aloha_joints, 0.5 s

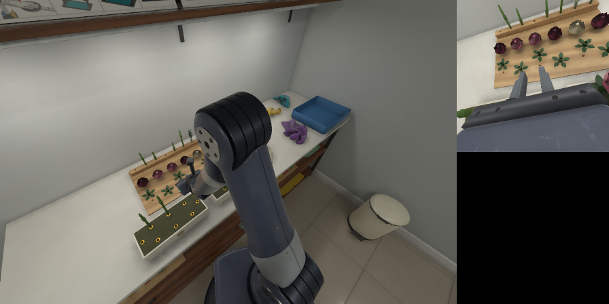R joints -36 37 115 -1 -23 1, 463 291 153, 62 45 -64, 59 -81 0, 27. Torso joints 548. Base. Camera 20 145 774, 69 -8 -72, -11 -99 0
[-0.621, 0.654, 2.010, -0.019, -0.395, 0.011, 0.25, 0.548, 0.000, 0.000, 0.000]

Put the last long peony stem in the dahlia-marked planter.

[-0.520, 0.837, 1.641, -0.018, -0.206, 0.012, 0.25, 0.548, 0.000, 0.000, 0.000]
